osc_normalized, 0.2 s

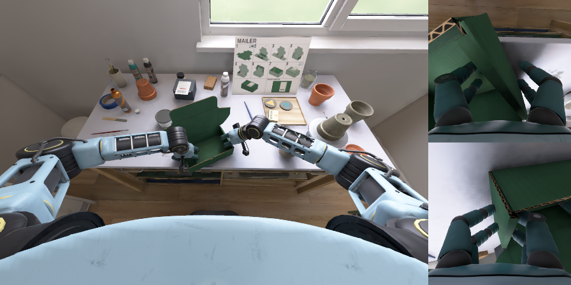R 481 -56 789, 25 44 -87, -44 85 30, 4, tips 18 -12 127, 19 8 128, -19 12 128, -19 -8 127. L 407 134 772, 19 2 -98, -2 100 2, 65, tips 18 40 131, 19 -41 131, -19 -41 131, -19 40 131. Base. Head 1 60. Camera 116 2 1395, 51 1 -86, 1 -100 0

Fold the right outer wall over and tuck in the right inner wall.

[-0.001, -0.001, -0.001, -0.015, -0.016, 0.005, 1.00, 0.005, 0.008, -0.005, 0.000, -0.007, -0.004, 0.000, -0.002, -0.001, 0.000, 0.009, -0.004, 0.000, 0.000, 0.000, 0.000, 0.000, 0.000, 0.10, 0.000, 0.000, 0.000, 0.000, 0.000, 0.000, 0.000, 0.000, 0.000, 0.000, 0.000, 0.000, 0.000, 0.000, 0.000, 0.000, 0.000]
